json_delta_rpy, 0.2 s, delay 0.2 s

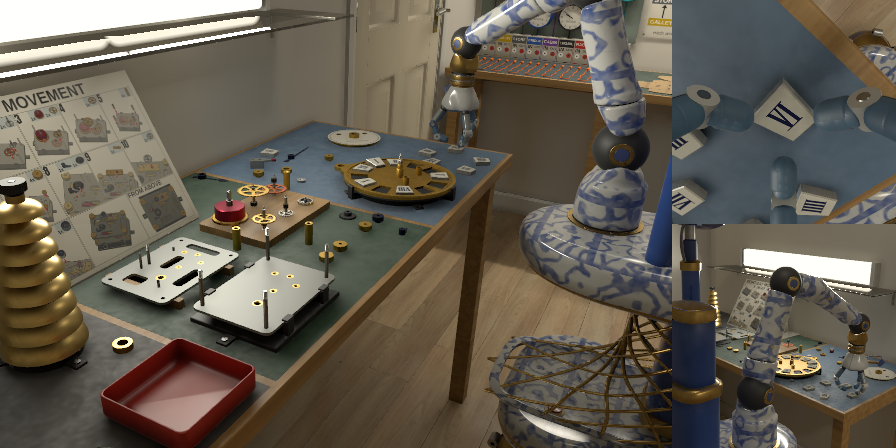R 447 -91 802, 0 0 -100, -98 -17 0, 41, tips 0 -28 132, 24 14 133, -25 14 133. Base. Camera -20 1407 1269, 43 -80 -41, -87 -48 2

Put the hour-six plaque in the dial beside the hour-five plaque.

{"arm": {"position": {"x": 0.6, "y": -0.2, "z": -2.5}}}
